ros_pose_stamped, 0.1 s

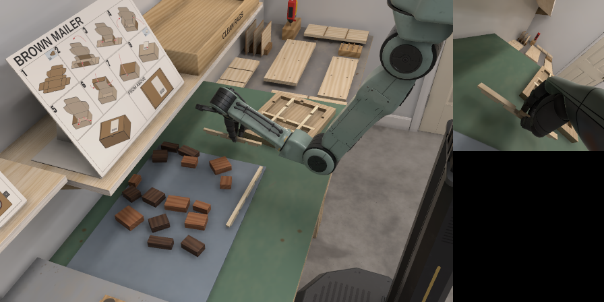R 581 -196 67, 0 0 -100, -9 -100 0, 6, tips 20 43 148, 31 69 150, 9 69 150, -13 52 68. Base. Camera 122 996 1050, 30 -71 -64, -93 -36 -3
pose: {position: {x: 0.5813, y: -0.1961, z: 0.0672}, orientation: {x: 0.999, y: -0.043, z: 0.003, w: 0.002}}
gripper: {position: 0.0064}
thumb: {thumb_x: 0.0195, thumb_y: 0.0434, thumb_z: 0.1481}
index: {index_x: 0.0308, index_y: 0.0685, index_z: 0.1498}
middle: {middle_x: 0.0089, middle_y: 0.0691, middle_z: 0.1495}
ring: {ring_x: -0.0133, ring_y: 0.0516, ring_z: 0.0679}
base: {forward: 0.0000, left: 0.0000, turn_left: 0.000}

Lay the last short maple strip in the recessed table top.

pose: {position: {x: 0.5547, y: -0.2400, z: 0.0671}, orientation: {x: 0.999, y: -0.050, z: 0.002, w: 0.006}}
gripper: {position: 0.0000}
thumb: {thumb_x: 0.0216, thumb_y: 0.0657, thumb_z: 0.1396}
index: {index_x: 0.0289, index_y: 0.0578, index_z: 0.1453}
middle: {middle_x: 0.0078, middle_y: 0.0592, middle_z: 0.1452}
ring: {ring_x: -0.0132, ring_y: 0.0517, ring_z: 0.0679}
